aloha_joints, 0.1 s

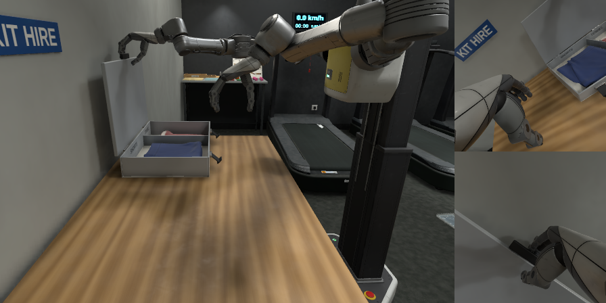R joints 79 35 -66 64 24 -48 67, 950 -146 416, 54 0 -84, 84 0 54, 32, tips 15 27 134, 25 75 136, 7 77 136, -11 75 131. L joints 68 87 -72 142 51 -68 81, 545 285 304, 0 0 -100, -100 1 0, 81, tips 11 -3 134, 25 -100 135, 6 -100 135, -11 -100 132. Torso joints 787. Base. Camera 617 1154 479, -6 -94 -34, -100 6 2
[1.185, 1.521, -1.264, 2.479, 0.886, -1.187, 1.419, 0.78, 0.011, -0.003, 0.134, 0.025, -0.100, 0.135, 0.006, -0.100, 0.135, -0.011, -0.100, 0.132, 1.384, 0.619, -1.144, 1.116, 0.423, -0.835, 1.167, 0.31, 0.015, 0.027, 0.134, 0.025, 0.075, 0.136, 0.007, 0.077, 0.136, -0.011, 0.075, 0.131, 0.787, 0.000, 0.000, 0.000]

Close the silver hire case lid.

[1.185, 1.520, -1.264, 2.478, 0.886, -1.188, 1.419, 0.78, 0.010, -0.003, 0.134, 0.025, -0.099, 0.135, 0.007, -0.100, 0.136, -0.011, -0.100, 0.132, 1.358, 0.660, -1.128, 1.222, 0.406, -0.893, 1.187, 0.31, 0.014, 0.026, 0.134, 0.025, 0.074, 0.135, 0.007, 0.075, 0.135, -0.011, 0.075, 0.132, 0.787, 0.000, 0.000, 0.000]
